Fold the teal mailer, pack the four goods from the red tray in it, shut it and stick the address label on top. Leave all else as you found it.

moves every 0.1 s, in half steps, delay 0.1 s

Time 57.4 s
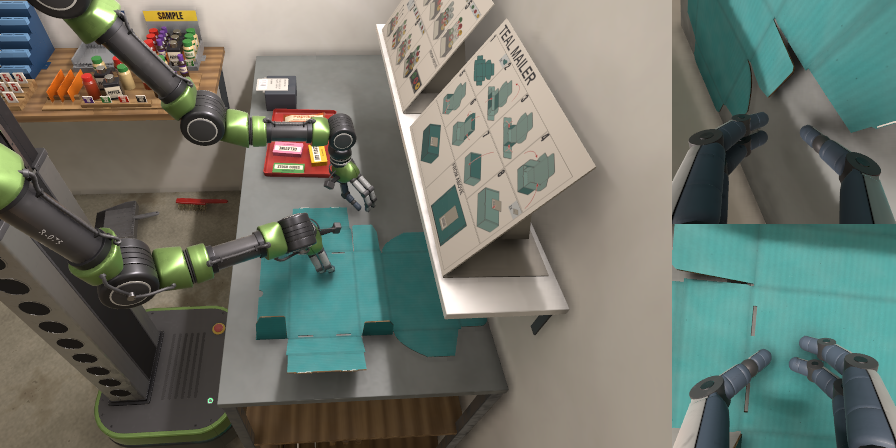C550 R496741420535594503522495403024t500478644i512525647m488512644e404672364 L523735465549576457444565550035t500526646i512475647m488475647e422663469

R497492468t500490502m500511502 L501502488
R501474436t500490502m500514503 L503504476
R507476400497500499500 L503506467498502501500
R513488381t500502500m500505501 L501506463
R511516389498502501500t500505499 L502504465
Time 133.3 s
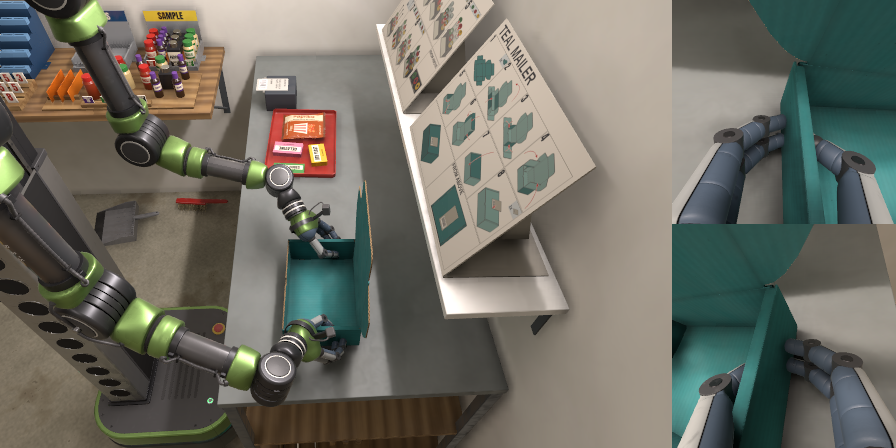C550 R504736362564569535525525406006t500486644i512509644m488509643e395674349 L503738427568571484491486401004t500517642i512496645m488496645e384675462

R500480496509490464500t500509496
R498482496508490467500
R498484496507492474500
hold
hold
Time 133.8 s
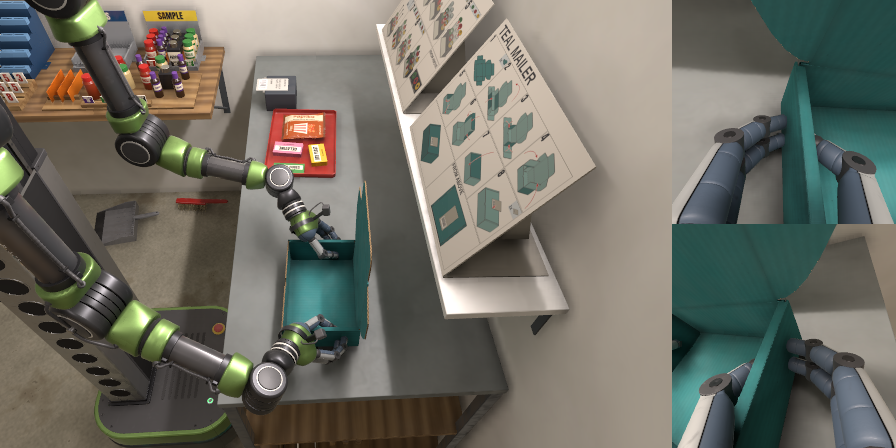C550 R504733362574554540533522408007t500487644i512511644m488511644e393675349 L503738427568571484491486401004t500517642i512496645m488496645e384675462

hold
hold
R499502498
R499508498
R499514498
R497514499
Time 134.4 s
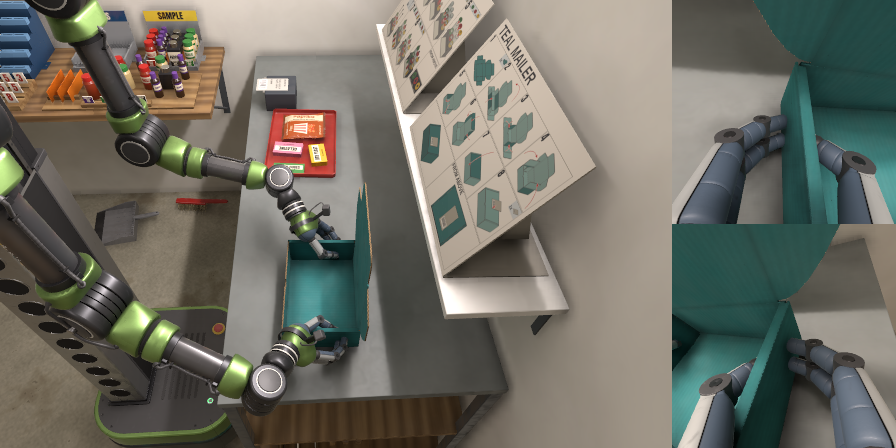C550 R504734362574553541534523409007t500487643i512511644m488511644e393675349 L503738427568571484491486401004t500517642i512496645m488496645e384675462

R497518499t500510496i500492497m500493497
R498522501t500511495i500491497m500492497
R498526501t500514494
R498530501t500514493i500490497m500491497 Lt500479491i500513493m500518490
Rt500516492i500489496m500490496
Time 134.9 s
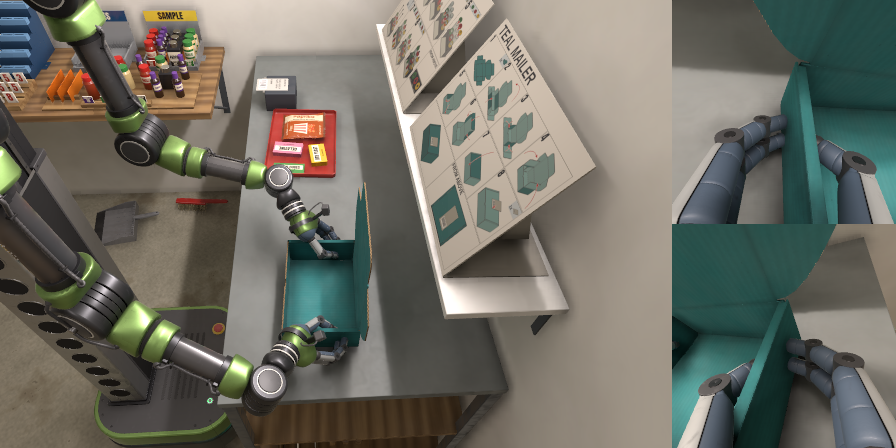C550 R504735362575553540533523408006t500487643i512510644m488510643e394674349 L502738427569571484491486401005t500518642i512496645m488496645e384675462

hold
Rt500517492i500488496m500489497
Rt500518491i500487495m500488496
R496528502t500519491
R496530502
R496534502
R496538502t500518491i500488495
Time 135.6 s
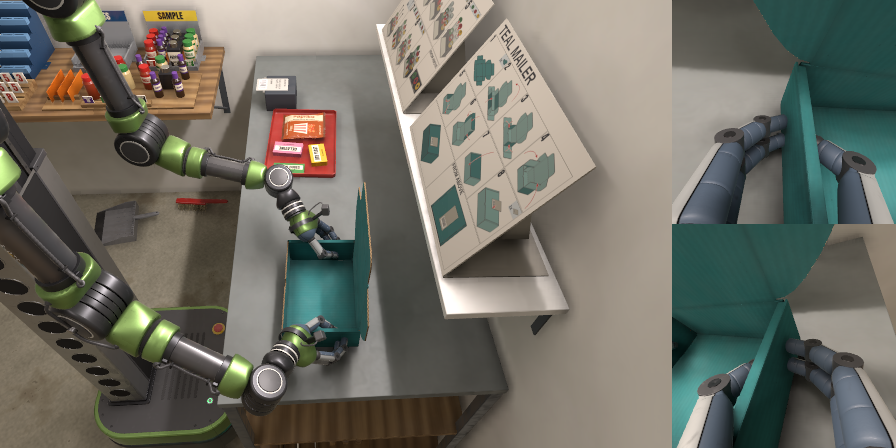C550 R504735362575553540533522408006t500486643i512510644m488510643e394674349 L502738427569571484491486401005t500518642i512496645m488496645e384675462

R496540502
hold
hold
Rt500520490i500487495m500488495
hold
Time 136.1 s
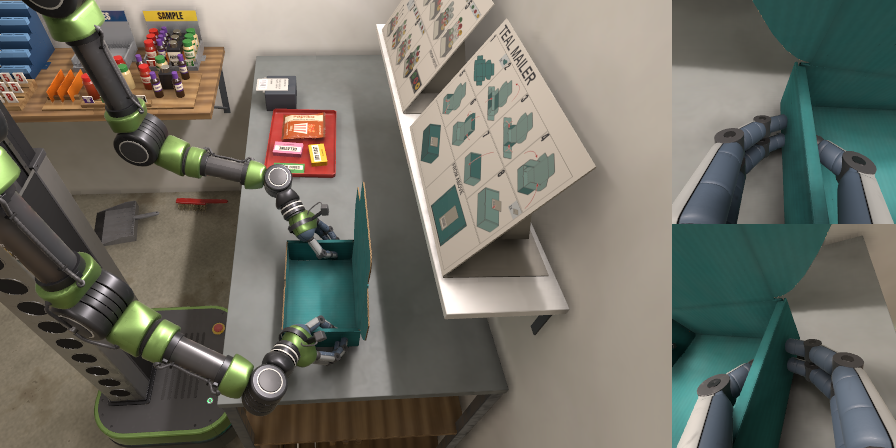C550 R504735362575554540532523408006t500486643i512509643m488509643e395674348 L502738427569571484491486401005t500518642i512496645m488496645e384675462

R496534502
R496526502502496495500 L504504503t500480492i500513494m500517491
R496514502501496497500t500519491i500488496 L501502502500500500500
R496504502501498497500 L499498503
R497496504501498497500 L499494503
R498486505 L498486505
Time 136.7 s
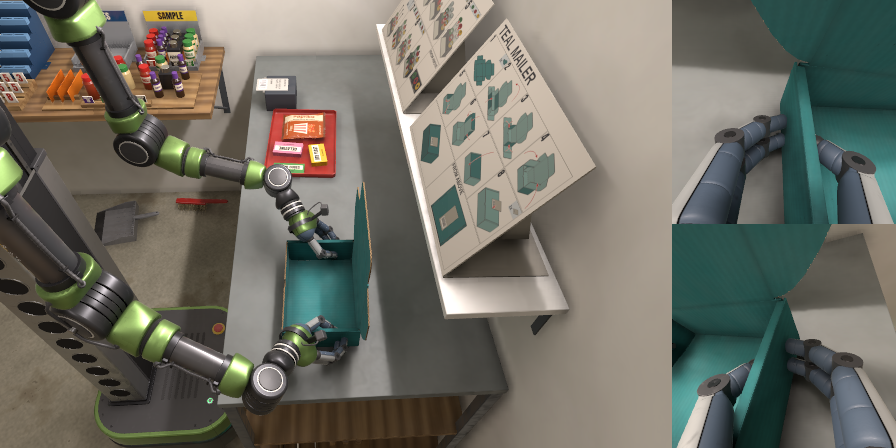C550 R504735362574555539532523408006t500486643i512509644m488509643e394675349 L502737427568571484491486401005t500517643i512496645m488496645e383675462

R497478511 L497478511
R498472526t500516493i500490496m500490497 L493474526499498498500
R495472543501496497500t500511495i500493497m500494498 L489476544
R496478563 L490480564499498498500
R498486575502494499500 L489486575500496500500
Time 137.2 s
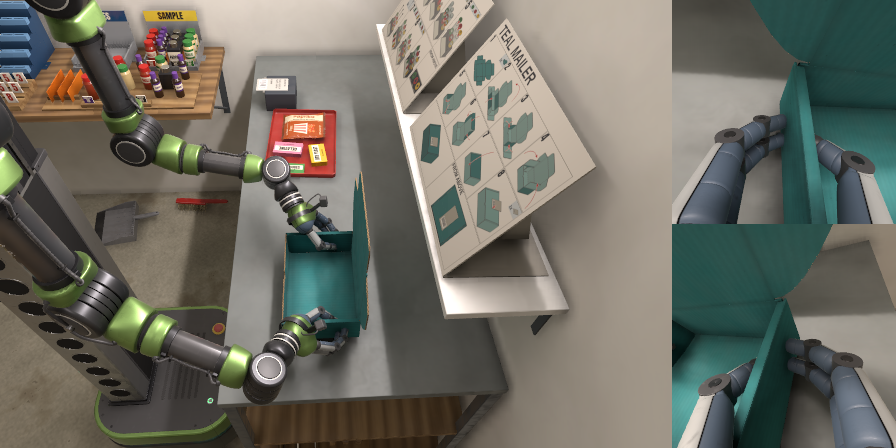C550 R504731367574554540533522408006t500486643i512510644m488510644e391675350 L501733432569571485492487401005t500517643i512496645m488495646e380675463

R497494578502494499500t500513494m500493497 L488494578500496500500
R498498571t500515493i500491496m500491496 L490498573500496500500
R497500555500496500500t500517491i500489495m500489495 L492500556
R497498538t500518491i500488495m500488495 L494500537500498500500
Rt500519491i500487495m500487495 L497500520
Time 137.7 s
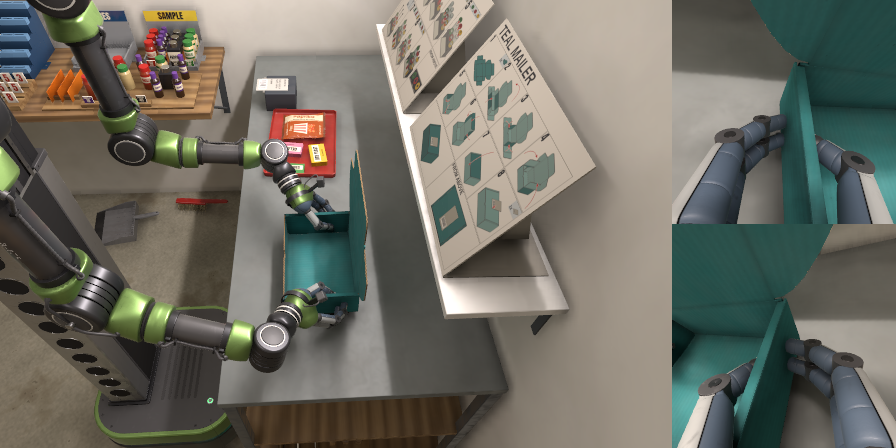C550 R504730382573554542535522409006t500487643i512509644m488510644e389675352 L499732447569571486494487401005t500517643i512496645m488495646e378675463

R496498506502498499500 L497500508
hold
hold
B499500501
B495504511
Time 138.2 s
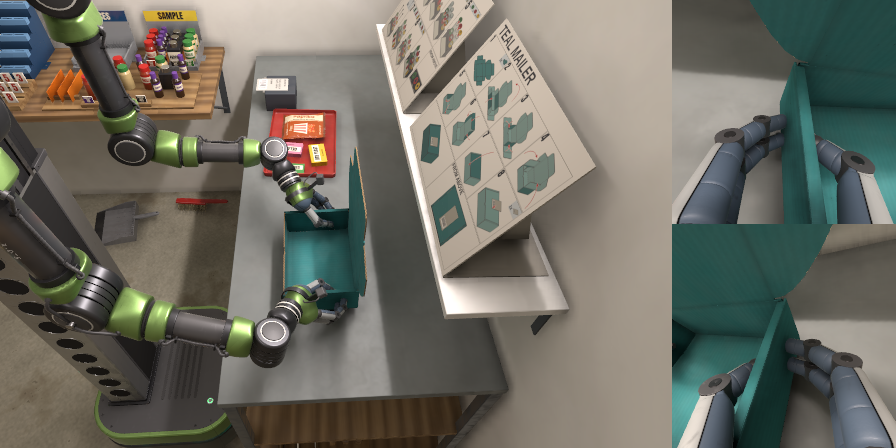C550 R504730384573554542536522409006t500486643i512509644m488509644e388675352 L499732449570571487495487401005t500517643i512496645m488495646e378675463

B488511528
B480517544
B476519551
B478518547
B485513533
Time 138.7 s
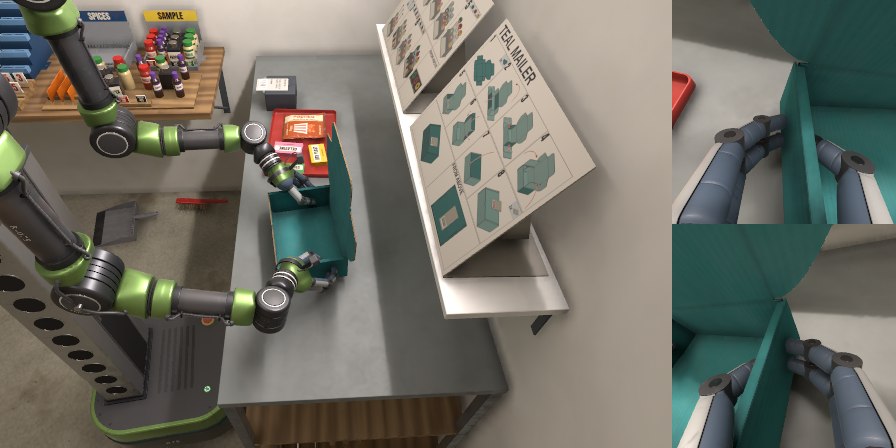C550 R496730410567554551547522415006t500486643i512509644m488509644e386675361 L483732473571571496508487401005t500517643i512496645m488495646e363675470

hold
hold
R511506490
hold
hold
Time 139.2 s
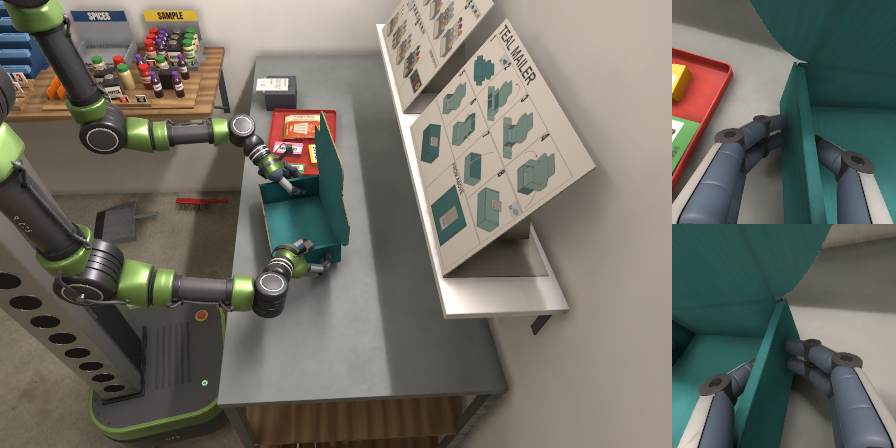C550 R495730416565554554550523417006t500486643i512509644m488509644e385675366 L479732479571571499512487402005t500517643i512496645m488495646e356675474

hold
hold
hold
Lt500481492i500513493m500517491
hold
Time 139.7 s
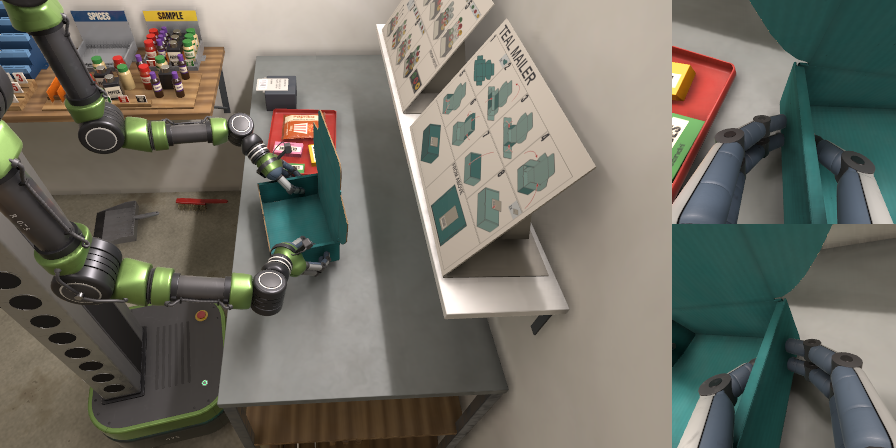C550 R494730417565554554551522417006t500486643i512509644m488509644e385675366 L477732480571571499512487402005t500517643i512496645m488495646e356675474

hold
hold
R504512498 L503512501
R510526497 L509526500
R513532498 L511532499
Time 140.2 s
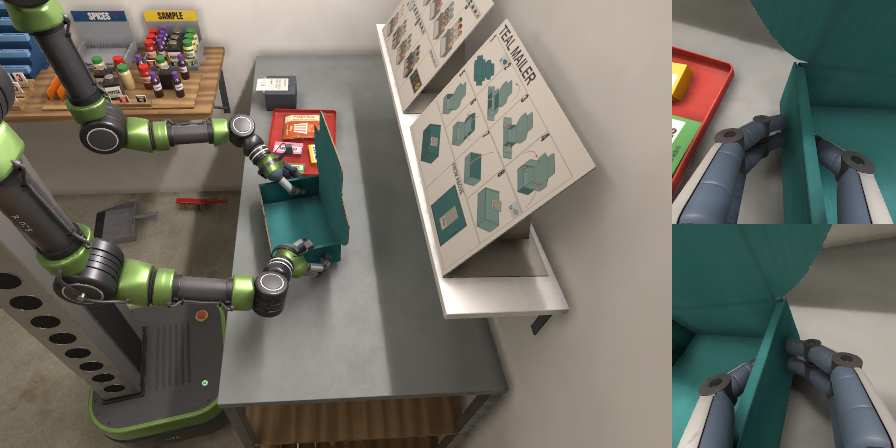C550 R494731417565554554551522417006t500486643i512509644m488509644e386675366 L478733480571571499512487402005t500517643i512496645m488495646e356675474

R510526497 L509526500
L503516501
hold
R496502497
hold
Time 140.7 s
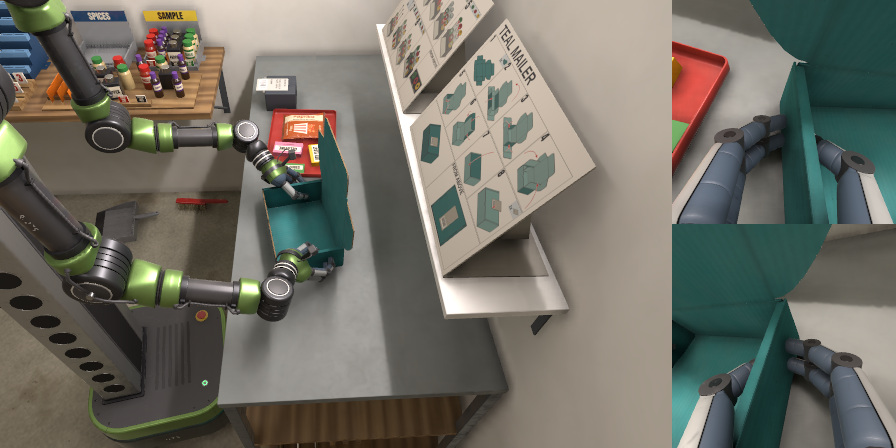C550 R496735417565554554550523417006t500486643i512509644m488509644e390675366 L480737480571570499511487402005t500517643i512496645m488496646e359675475

hold
R500498500500500500500 L500500500
hold
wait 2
R498498501500500500500
hold
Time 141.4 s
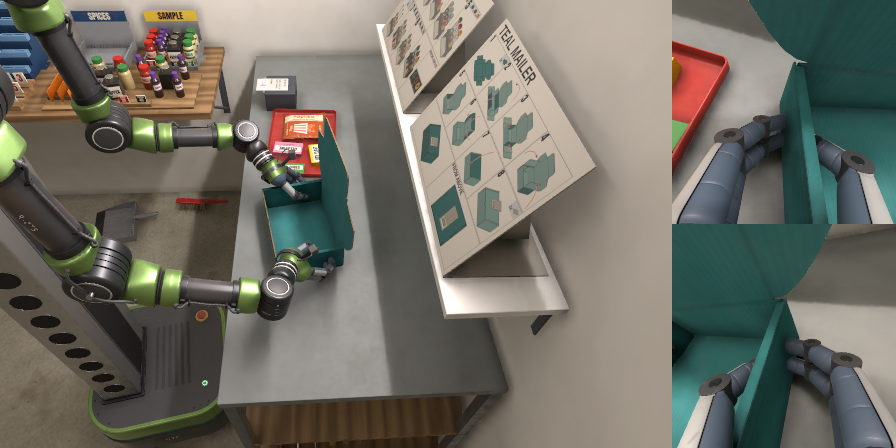C550 R496735417565555553550522416005t500486643i512509644m488509644e390675366 L480737480571571499512487402005t500517643i512495645m488496646e359675475

R497498499
hold
R497500499t500514494i500492497m500491496 Lt500486494i500509495m500512494
R497500499504498498500t500504498i500497499m500497499 L497500499t500496499i500503499m500503499
R496502497t500499500i500501500m500501500 L496500500t500501500i500499500m500499500
R496502497503498496500t500498500i500502500m500502500 Lt500502500i500498500m500498500
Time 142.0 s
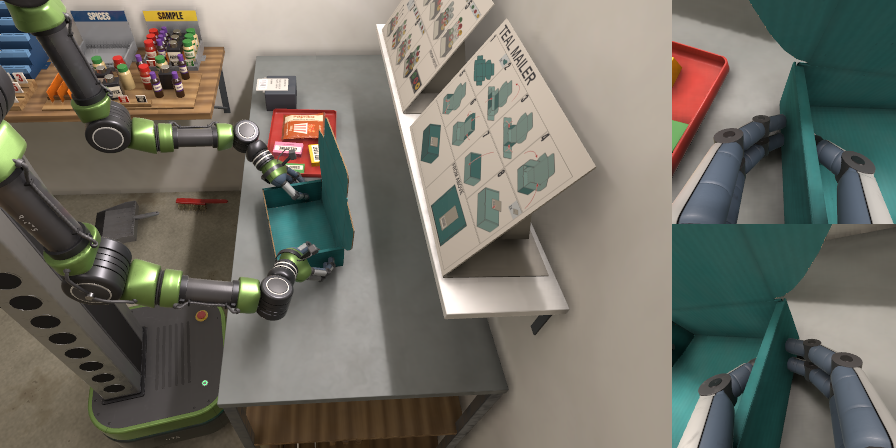C550 R496735417565555553550523416007t500486644i512509644m488510644e389675366 L480737480571571499512487402006t500518643i512495646m488495646e359675475

R497502499501498497500t500497500i500503500m500503500 Lt500503500i500497500m500497500
Rt500496500i500506501m500506501 Lt500504500i500495500m500495500
Rt500490501i500512502m500513502 Lt500516502i500479501m500479501
Rt500489501i500511502 Lt500527502i500473501m500473501
Rt500489501i500509501 Lt500530502i500466501m500467501
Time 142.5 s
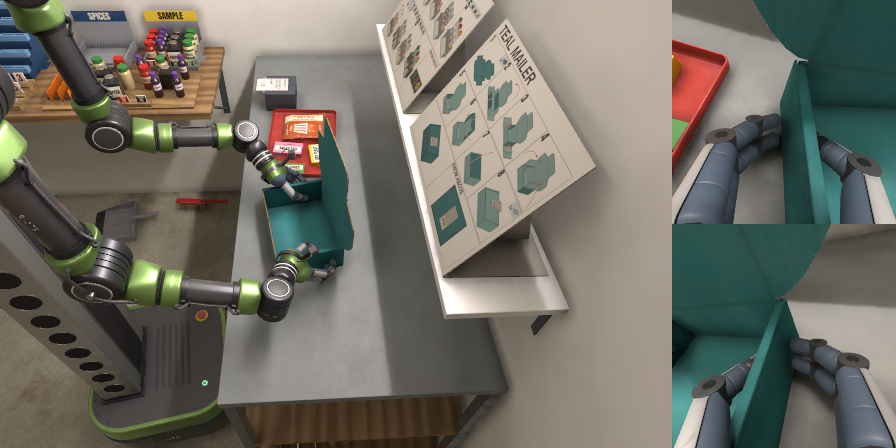C550 R496735416565554554551523417023t500478644i512518645m488518645e390675366 L480738480571571499512487402027t500528644i512484646m488484647e359675475

Rt500491501i500505501 Lt500530501i500467500m500467500
Rm500502501 Lt500527500i500468500m500468499
Rt500497501 Lt500522500i500474499m500473499
Ri500501500 Lt500513499
Rt500501500 Lt500503499
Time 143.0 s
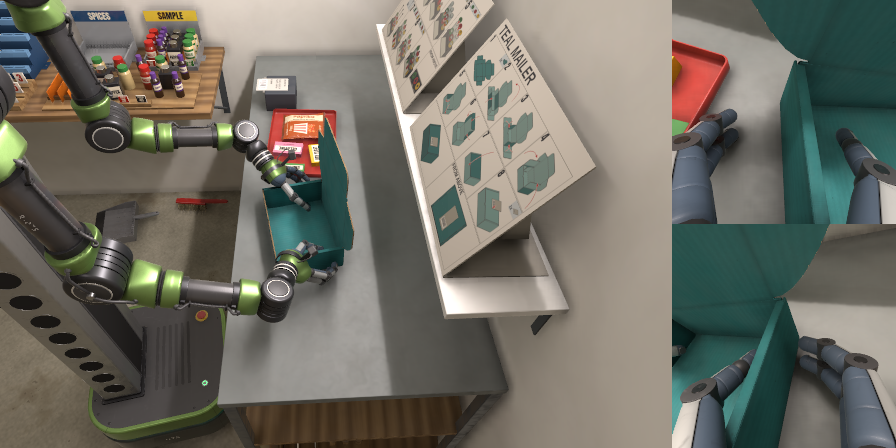C550 R496735416565554554551523417040t500467646i512524647m488525647e390675366 L480738480571571499511487402115t500570646i512438647m488438647e359675475

Rt500503500 Lt500497500
Rt500504500 Lt500496500
Rt500504500 Li500499500
Rt500503500
R497498499t500503500
R497492499 L499492498
R496480502 L498478496
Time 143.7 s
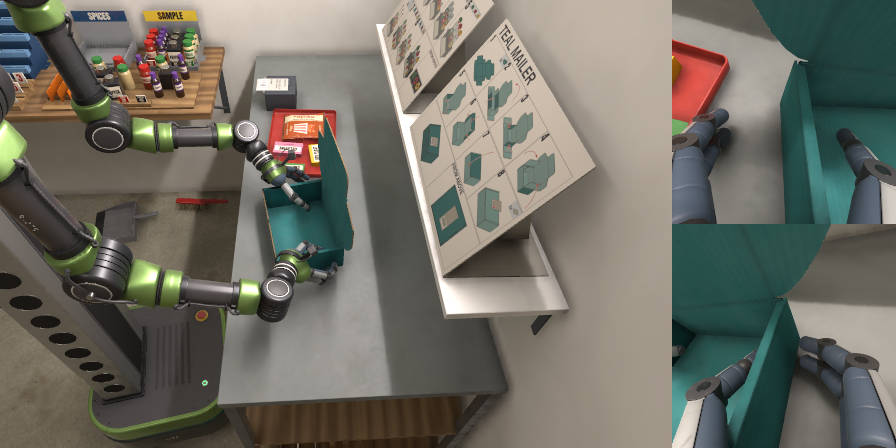C550 R496735416565554554551523417035t500472646i512525646m488525647e390675366 L480738480571571499512487402118t500568646i512433646m488433647e359675475

R493454504 L495448494
R489428505t500501500 L491418491500498500500
R486410503 L486402494500494504500
R487406496499498498500 L483406502498486510500
R488418472493492499500 L480434519495472521500
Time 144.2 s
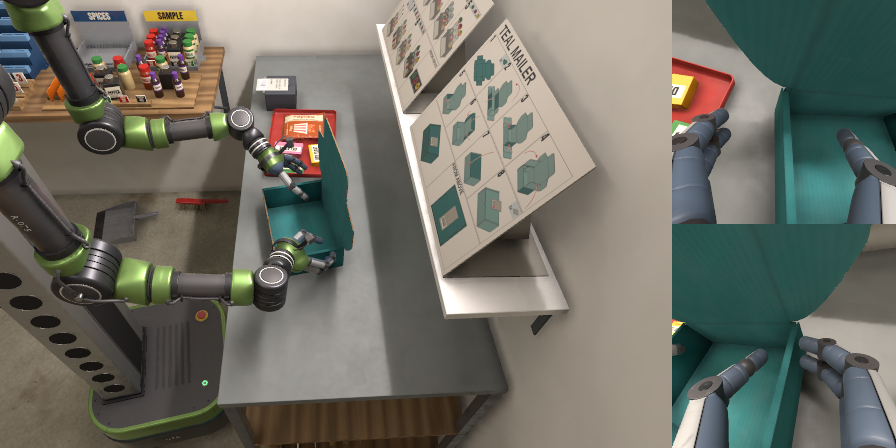C550 R494722417565554554551522417034t500474646i512525646m488525647e385675366 L478723479570572500514487402118t500568646i512433646m488433647e355675473

R492432450487488497500 L480462535490460530500
R493448429483484497500 L479482547490450537500
R494458418480484497500 L479490551491448539500
R494462413479482495500 L477494552491446539500
R496462412479482495500 L477498552487446536500
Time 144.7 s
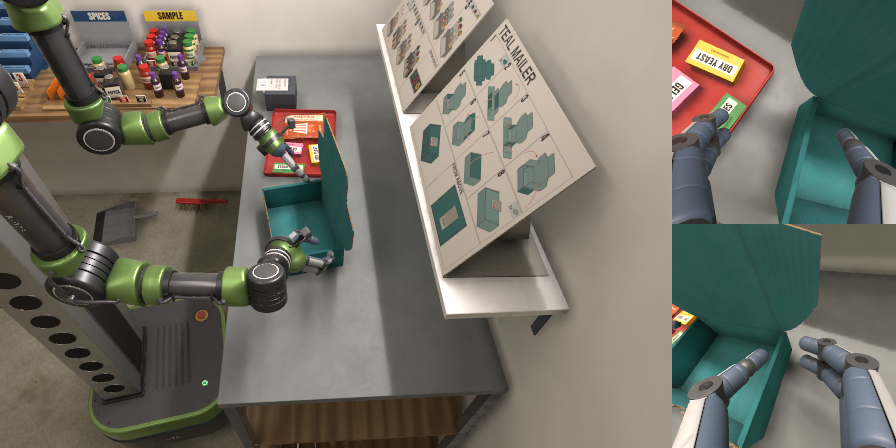C550 R493709404561558554559512420034t500474646i512525646m488525647e383675365 L474717488548587514547488413118t500568646i512433646m488433647e354675473

R496460412478482496500 L479502551486444534500
R495464420480484497500 L482508552486444530500
R497476445486488498500 L483514549485442528500
R498488474 L484518548484440522500
L486526548484438517500
